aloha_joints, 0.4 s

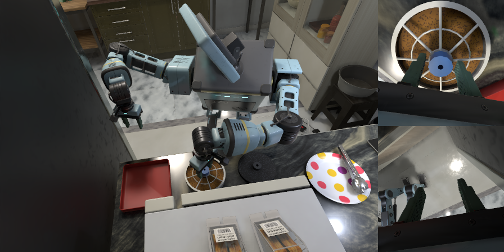R joints 44 112 2 122 115 -90 30, 366 -430 965, 0 0 -100, 0 -100 0, 56. L joints 132 -2 -86 69 97 -97 -50, 529 -73 917, 0 0 -100, 84 -54 0, 50. Torso joints 302. Base. Camera 960 9 1703, -63 -18 -75, -19 98 -8
[2.309, -0.043, -1.502, 1.207, 1.692, -1.685, -0.876, 0.46, 0.772, 1.946, 0.039, 2.128, 2.006, -1.570, 0.529, 0.51, 0.302, 0.000, 0.000, 0.000]

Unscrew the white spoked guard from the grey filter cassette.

[2.293, -0.044, -1.478, 1.209, 1.665, -1.703, -1.688, 0.46, 0.773, 1.946, 0.039, 2.128, 2.006, -1.570, 0.528, 0.51, 0.302, 0.000, 0.000, 0.000]
